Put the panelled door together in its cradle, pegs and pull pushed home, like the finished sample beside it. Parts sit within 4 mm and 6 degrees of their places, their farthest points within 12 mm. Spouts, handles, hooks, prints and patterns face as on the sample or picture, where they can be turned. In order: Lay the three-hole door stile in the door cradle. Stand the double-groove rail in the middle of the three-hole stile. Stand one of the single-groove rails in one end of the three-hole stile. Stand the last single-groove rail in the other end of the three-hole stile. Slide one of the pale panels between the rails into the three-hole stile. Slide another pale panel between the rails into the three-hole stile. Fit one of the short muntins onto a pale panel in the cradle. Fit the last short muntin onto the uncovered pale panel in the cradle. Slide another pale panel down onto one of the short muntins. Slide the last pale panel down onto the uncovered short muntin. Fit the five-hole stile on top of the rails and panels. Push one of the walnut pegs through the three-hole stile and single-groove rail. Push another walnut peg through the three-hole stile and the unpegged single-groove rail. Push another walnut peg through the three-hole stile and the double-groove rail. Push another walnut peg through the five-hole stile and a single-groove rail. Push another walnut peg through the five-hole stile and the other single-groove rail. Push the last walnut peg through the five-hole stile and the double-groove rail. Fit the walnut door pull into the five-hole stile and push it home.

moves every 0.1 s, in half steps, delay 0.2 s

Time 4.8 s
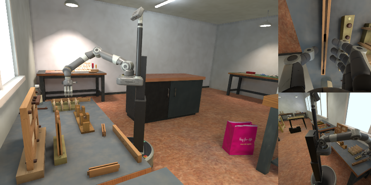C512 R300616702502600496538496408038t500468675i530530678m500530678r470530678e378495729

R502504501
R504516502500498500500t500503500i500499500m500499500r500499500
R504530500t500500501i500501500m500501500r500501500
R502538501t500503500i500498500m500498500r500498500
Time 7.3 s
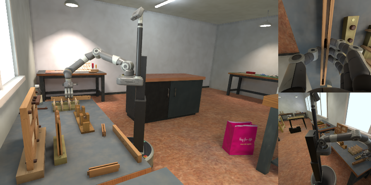C512 R301622702502600496539496408018t500480675i530521678m500521678r470520678e378497729

R535444457501516498500e522448489
R550446438501524498500
R558450427499526497500
R559454421499526497500
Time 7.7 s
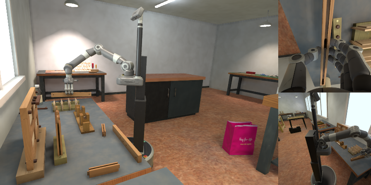C512 R307608695502600496530495405018t500480675i530521678m500521678r470520678e382486728

R558458418499526497500
R559462416499526497500
R558468413499528497500
R557474412499528497500
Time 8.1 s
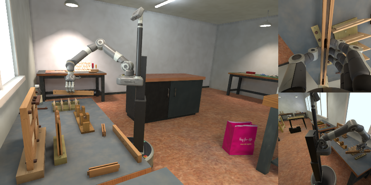C512 R320598677501600495510495401018t500480675i530521678m500521678r470520678e388473721

R556482410499526497500
R557486408501526498500
R557488408498528499500
R555490407498528499500
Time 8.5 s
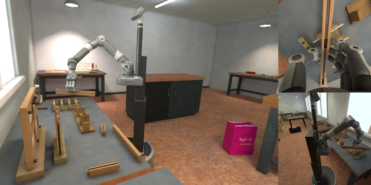C512 R332593657501600495488495401018t500480675i530521678m500521678r470520678e394465710

R554494409499526497500
R553496406499526497500
R556498405499528497500
R555496407498528499500
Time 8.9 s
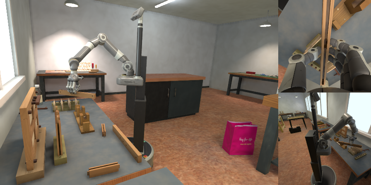C512 R343592639501600494470495405018t500480675i530521678m500521678r470520678e398461697

R555494407498526499500
R555494407498526499500e516504445
R555496407498528499500e517506443
R554498409498528499500e519508440
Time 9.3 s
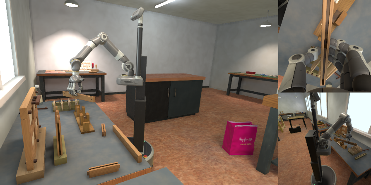C512 R357591615501600494448495415018t500480675i530521678m500521678r470520678e402460684

R555500407498526499500e520512438
R553502406498526499500e520516438
R554506409500528500500e521520436
R554510409498528499500
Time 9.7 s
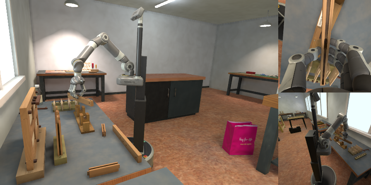C512 R369591594500600493431495428018t500480675i530521678m500521678r470520678e406462670

R550518411498526499500
R545526422498524499500
R533526443498520499500
R522520464498514499500
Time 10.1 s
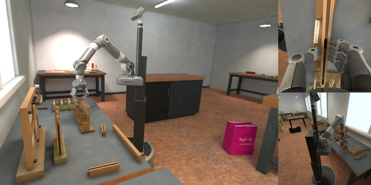C512 R381595573499600494417496444018t500480675i530521678m500521678r470520678e411468656

R510510485
Rt500518493i500488496m500489496r500489496
R499498502
hold
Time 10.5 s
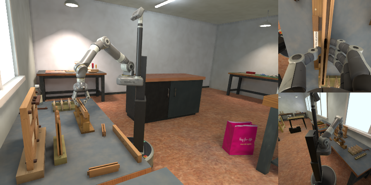C512 R385599566499600493413496452018t500480675i530521678m500521678r470520678e413473648

R501500503499500502500
R511506508498500504500
R519512510495500504500
R516514509
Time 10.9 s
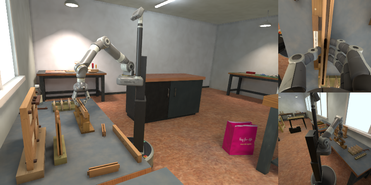C512 R385599567498600493413495452018t500480675i530521678m500520678r470520678e413473648

R507514504499500502500
R502516501
R500516500
R499516502
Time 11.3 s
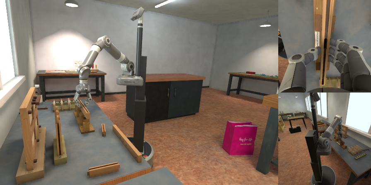C512 R388603568496600491413492452018t500479675i530521678m500520678r470520678e415472648

R499516502
R500518500
R500520500
R499518502
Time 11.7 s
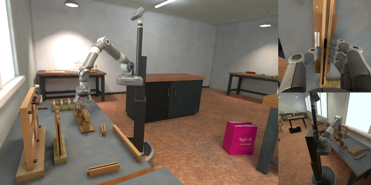C512 R388607568496600491413492452018t500479675i530520678m500520678r470520678e414474646

R499514502
R502508501
hold
hold
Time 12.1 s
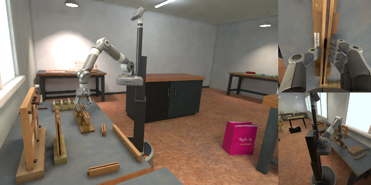C512 R388611568496600491413492452018t500480675i530520678m500520678r470520678e413476645

R500500500
Rt500513495i500492497m500492497r500493498
Rt500504499i500498499m500498499r500498499
Rt500499500i500501500m500501500r500501500
R500498500t500498500i500502500m500502500r500502500
R500494500t500497500i500503500m500503500r500503500
R500482500t500495500i500504500m500504500r500504500
R502468501t500493500i500504500m500505500r500505500
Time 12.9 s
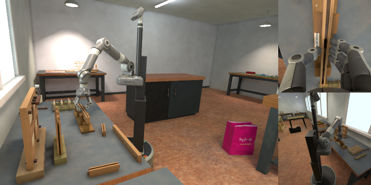C512 R388611568496600491413492452021t500478676i530522678m500522678r470522678e413476645

R501466503t500495500m500503500r500503500
R499472502
R498484499
hold
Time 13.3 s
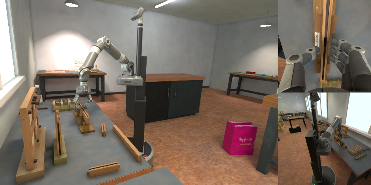C512 R388605568496600491413492452032t500472676i530526678m500527678r470527678e414473647

hold
hold
Rt500496502i500507502m500504502r500507502
Rt500479506i500525505m500521505r500529505
Rt500461506i500562499m500540505r500559501
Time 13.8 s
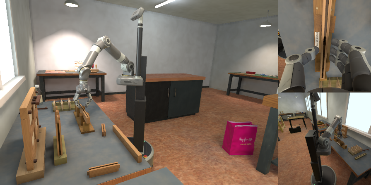C512 R388603568496600491413492452033t500471676i530527678m500527678r470527678e415472647

Rt500448501i500576487m500554499r500582483
Rt500456496i500569475r500569475
Rt500469493m500527494
Ri500521485r500516488
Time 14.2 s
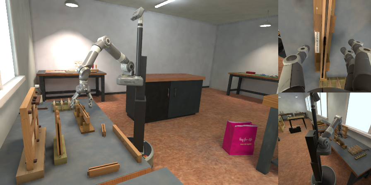C512 R388603568496600491413492452119t500431682i530594677m500573683r470597676e415472647

Rt500491497i500508494r500507494
Ri500504497r500503497
R499494502
R499482502e499482502
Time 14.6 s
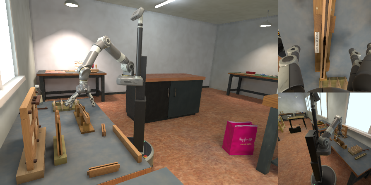C512 R388603568496600491413492452152t500409676i530624658m500590678r470624658e415472647

R502466501e497466501
R502454501e499456502
R502452501e501454503
R500452500e502456501
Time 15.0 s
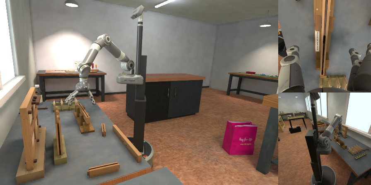C512 R388597568496600491413492452152t500407676i530624657m500590678r470624657e415468648

R500458500e502458501
R500460500e500460500
R500462500e498460499
R500470500e497464496
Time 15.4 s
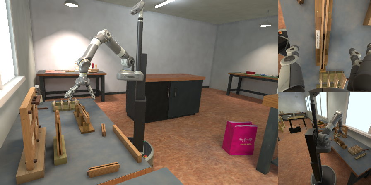C512 R388587568496600491413492452152t500407676i530624657m500590678r470624657e415458648

R500484500e497478496
hold
hold
hold
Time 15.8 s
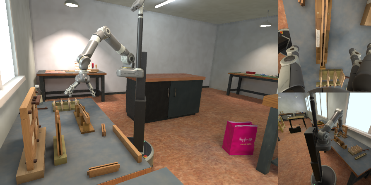C512 R388582568496600491413492452152t500407676i530624657m500590678r470625657e414451648

hold
hold
B499500502
B498500507
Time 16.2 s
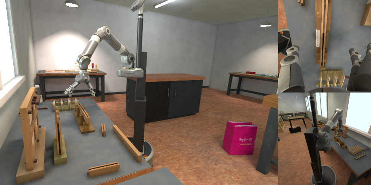C512 R388582568496600491413492452152t500407676i530624657m500590678r470625657e414451648

B496500513
B493500520
B491500526
R504500500 B489500531
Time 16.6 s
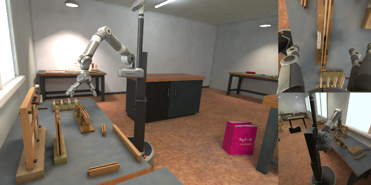C512 R393582566497600491414492449152t500407676i530624657m500590678r470625657e416451646

R503500499 B487500537
B485499543
R503498499 B484499548
B482499552
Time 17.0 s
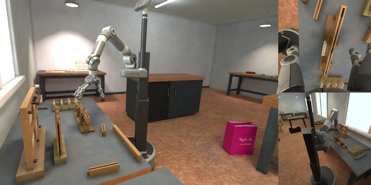C512 R413582558497600491420492441152t500407676i530624657m500590678r470625657e427451641

B480499556
B478499561
B477499565
B476498569
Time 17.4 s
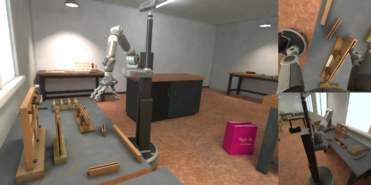C512 R448582549499600491431492428152t500407676i530624657m500590678r470625657e447451633

R502498501 B475498573
B474498574
B473498576
B473498578
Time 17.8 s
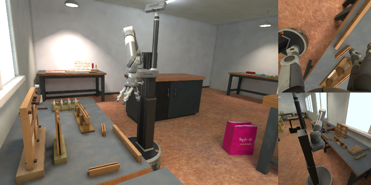C512 R495582547501600491449492415152t500407676i530624657m500590678r470625657e474451629

B472498580
B471498581
B471497582
B471497583
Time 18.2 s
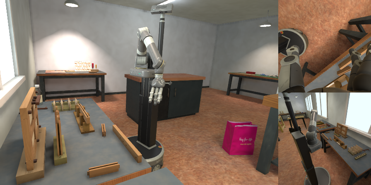C512 R546582557503600491471492405152t500407676i530624657m500590678r470625657e506451631

B472497580
R497500501 B472497579
B472497578
B473498576
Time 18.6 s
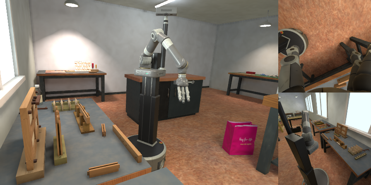C512 R596582581505600492497492400152t500407676i530624657m500590678r470625657e537451642

B474498574
B474498574
B475498571
B477498567
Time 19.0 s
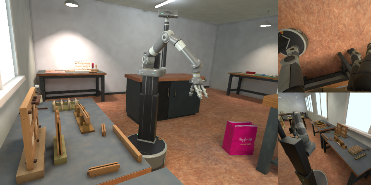C512 R635582613507600494521492402152t500407676i530624657m500590678r470625657e564451659

B478498563
B479498559
R498498499 B481498554
B483498550
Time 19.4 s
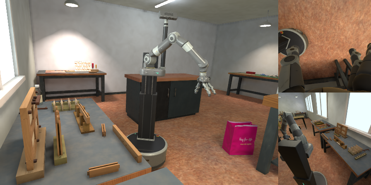C512 R661582649508600495541492409152t500407676i530624657m500590678r470625657e583451679

R497500496 B484498545
B486498539
B489499534
B491499529
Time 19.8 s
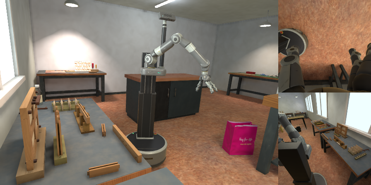C512 R675582677509600497554492416152t500407676i530624657m500590678r470625657e594451697

B492499524
R498500499 B494499518
B496499512
R497500496 B499499507
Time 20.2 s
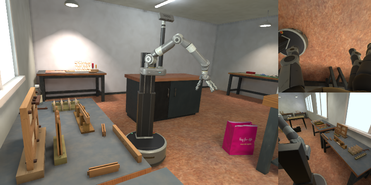C512 R681582693509600497561492421152t500407676i530624657m500590678r470625657e599451707

B503499502
B508499497
B515499494
B522499492
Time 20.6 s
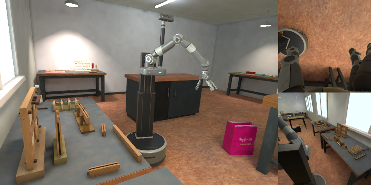C512 R681582694509600497561492421152t500407676i530624657m500590678r470625657e599451708

R500500496 B529499491
B534499489
B540499485
B545499482
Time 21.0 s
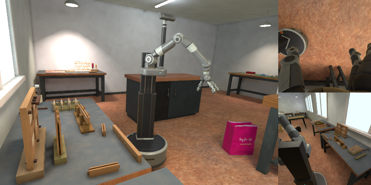C512 R679582675509600497557492418152t500407676i530624657m500590678r470625657e598451696

B551499478
B555499474
B559499471
B562499469
